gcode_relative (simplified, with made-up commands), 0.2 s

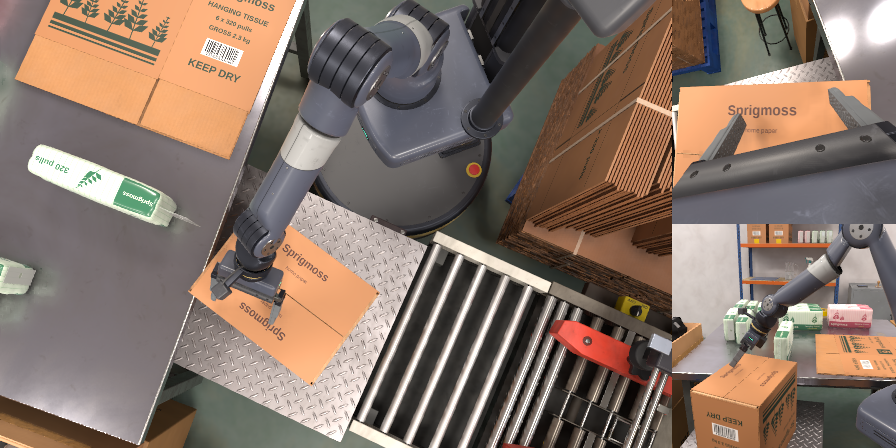R 533 355 943, 39 43 -81, 74 -67 0, 110. Camera 374 433 2181, -5 -13 -99, -94 34 0

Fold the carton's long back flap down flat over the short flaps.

G91 G1 X-12.6 Y-12.9 Z39.9 A-0.5 B0.3 C0.1 S110.0
